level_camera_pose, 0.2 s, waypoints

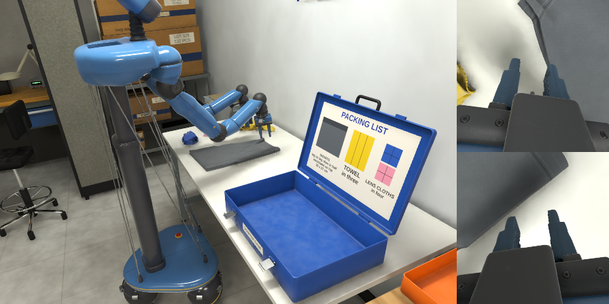R 164 713 1683, 13 99 10, 99 -13 0, 39. L 81 711 1880, 15 99 7, -51 14 -85, 34. Base. Camera 850, -3 43 90, 100 7 0
R541678671513599510599487500039 L520678720515599507449514415034 B500500500

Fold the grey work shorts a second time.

R545677674510599508599489512039 L526676718512599505438511422034
